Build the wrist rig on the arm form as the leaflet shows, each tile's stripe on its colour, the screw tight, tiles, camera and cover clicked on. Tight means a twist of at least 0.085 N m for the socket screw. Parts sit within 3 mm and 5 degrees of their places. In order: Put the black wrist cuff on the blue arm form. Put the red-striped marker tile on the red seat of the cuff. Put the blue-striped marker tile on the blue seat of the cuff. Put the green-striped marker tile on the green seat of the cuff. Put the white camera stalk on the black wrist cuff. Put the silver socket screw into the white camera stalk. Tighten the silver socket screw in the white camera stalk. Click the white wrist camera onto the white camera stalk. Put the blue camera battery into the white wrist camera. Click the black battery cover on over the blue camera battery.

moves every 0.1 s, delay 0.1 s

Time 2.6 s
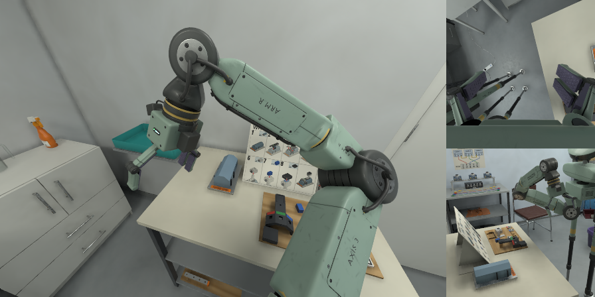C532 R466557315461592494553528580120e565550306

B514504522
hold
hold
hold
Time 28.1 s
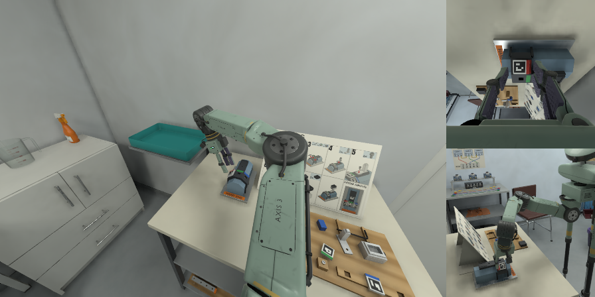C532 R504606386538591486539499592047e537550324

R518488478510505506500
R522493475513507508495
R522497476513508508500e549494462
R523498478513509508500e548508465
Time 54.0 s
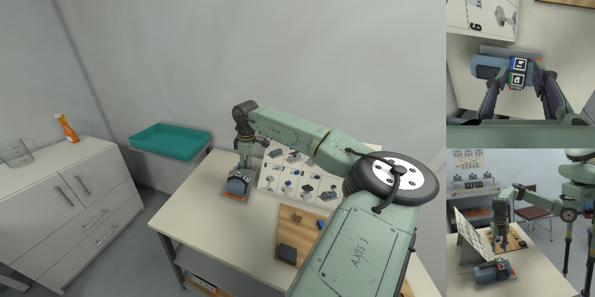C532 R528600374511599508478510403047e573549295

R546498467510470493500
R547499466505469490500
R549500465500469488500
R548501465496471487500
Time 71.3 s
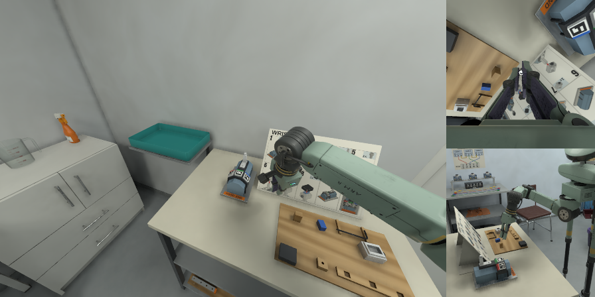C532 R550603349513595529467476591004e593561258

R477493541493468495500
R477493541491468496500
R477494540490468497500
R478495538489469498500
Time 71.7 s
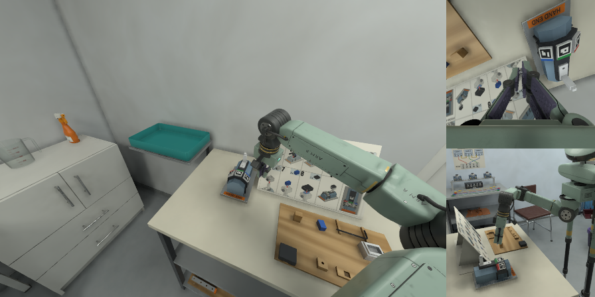C532 R540599367506597523425489566004e586558280

R479497538488470499500
R479500537489474499500
R480503536491478500500
R484508530494485500500
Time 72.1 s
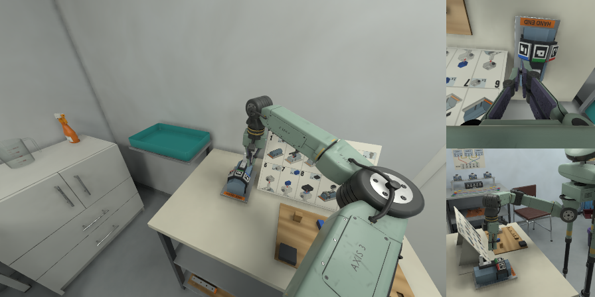C532 R530598384500600506404499528004e571558303

R489513521497492500500
R494513511
R498510504
R500505500
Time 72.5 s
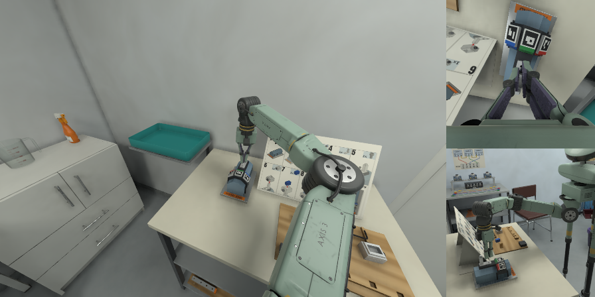C532 R525602394499600499401500513004e561561314

R501502500
hold
hold
hold
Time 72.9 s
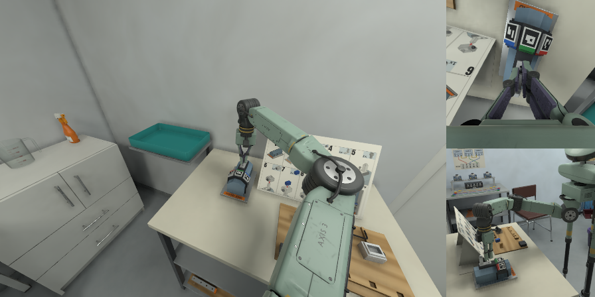C532 R525604394500600500401500513004e561561314

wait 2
R500502500500496500500
R500503500500492500500
R500505501500492499500
R500506501500494499500
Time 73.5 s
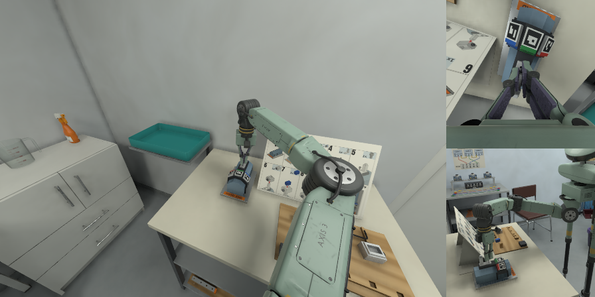C532 R525605394500600500400500506004e562562314

R500507500500497500500
R501508500
R501506500
R500504500
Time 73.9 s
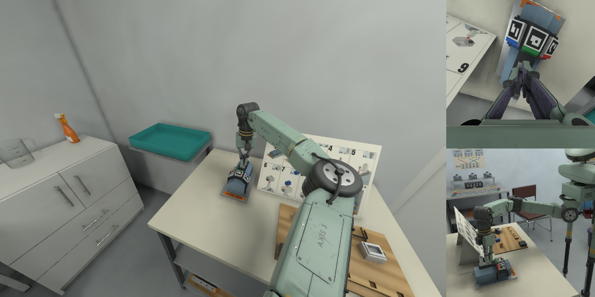C532 R525608394500600500400500502004e562563314

hold
hold
R500501499500511500500
R500501499500525500500
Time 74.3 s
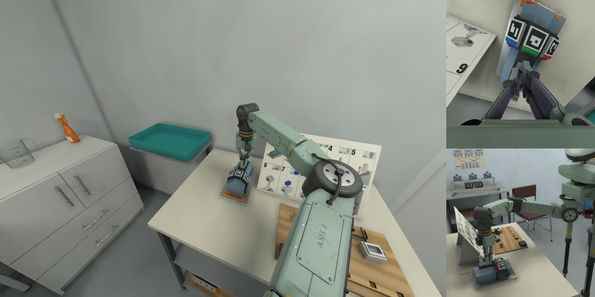C532 R525608394500600500400500504004e562564314

R499501499500540500500
R499501499500551500500
R499501499500557500500
R499501500501557500500
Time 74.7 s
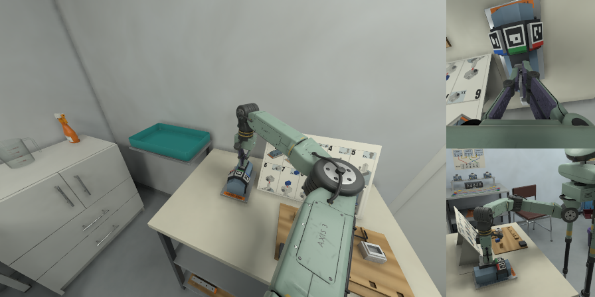C532 R525608394500600500424500565004e562562313

R499501500501557500500
R499501500501557500500
R499501500500557501500
R499501500500557501500e499498501
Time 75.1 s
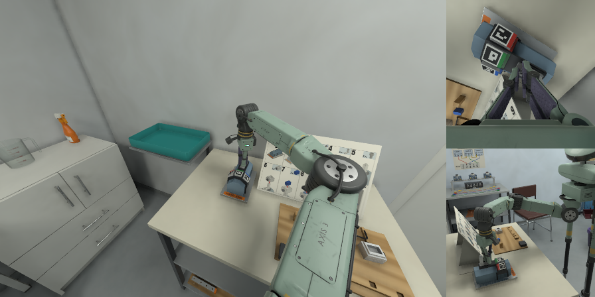C532 R525608394501600500501500600004e562560313

R499501500500557500500
R499501501501558500500
R499501501501558500500
R500501501500557500500
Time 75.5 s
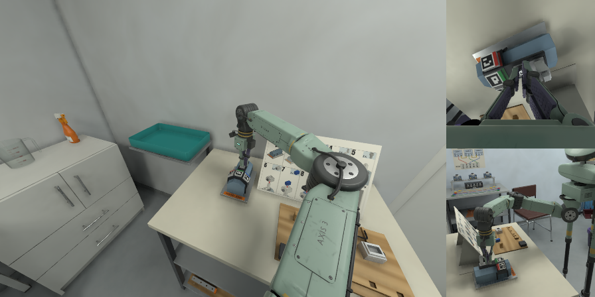C532 R524608394500600500578500563004e561558312

R500501501500557500500
R500501501500557500500
R500501501500559500500
R501501501500557500500
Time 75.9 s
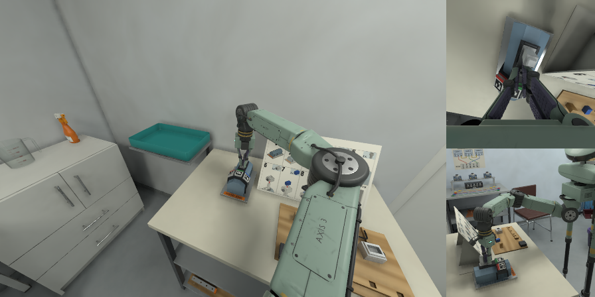C532 R524608394500600500598500481004e560555312

R501501501500558500500
R501501501500559499500
R501501501500558499500
R501501501500557500500e501502500
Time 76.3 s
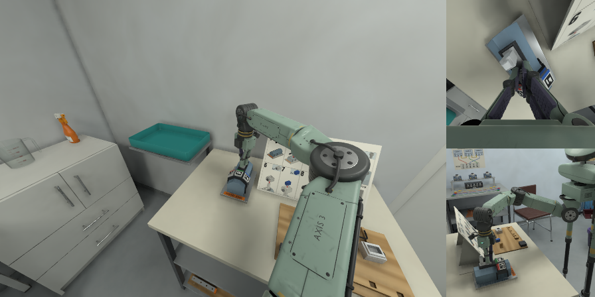C532 R524609395500600500547500412004e559551312

R501501500501557500500
R501501500500555500500
R501501500500543500500
R501501500500530500500
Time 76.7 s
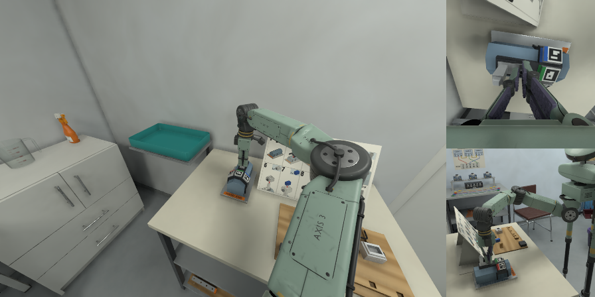C532 R525609395500600500467500406004e559550311

R501501500500516500500
hold
hold
R500501500500500500510
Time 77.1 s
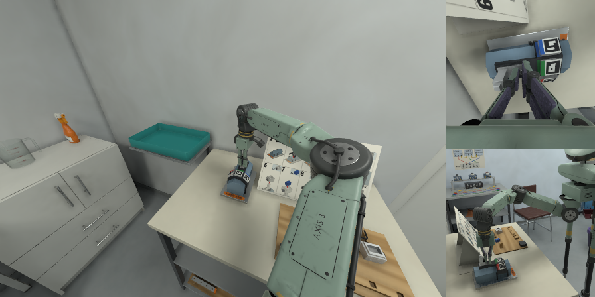C532 R525609395500600500448500414004e558548311

R500500500500500500509
R500497500
R499495499500498499500
R498496497500488500500
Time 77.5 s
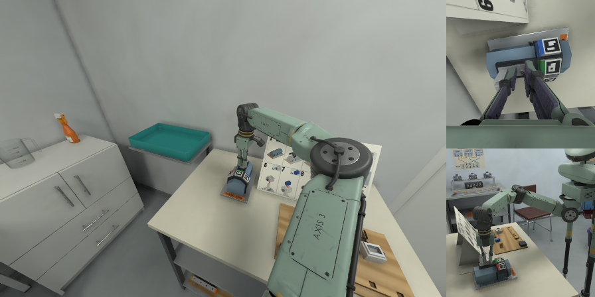C532 R525608395500600500448500414015e558548310

R498498496500475500500
R498500496500460500500
R497500496500449500500
R498500497499444500500
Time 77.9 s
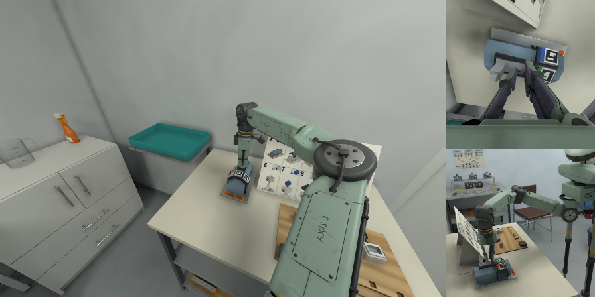C532 R524607393500600501482501402015e560548310

R499500499499443499500
R498500500500443500500
R499500499500443500500
R500500499500441500500
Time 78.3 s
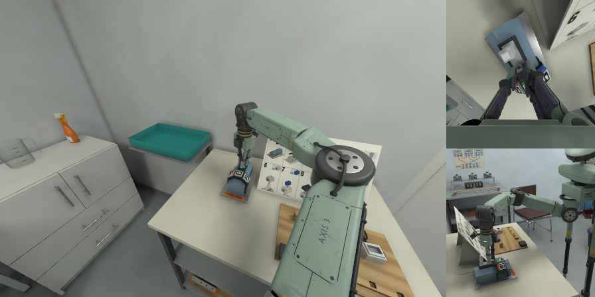C532 R523607392500600500563500422015e561552311

R500500499500442500500
R500500499500443500500
R500501499500443500500
R500501499499443500500
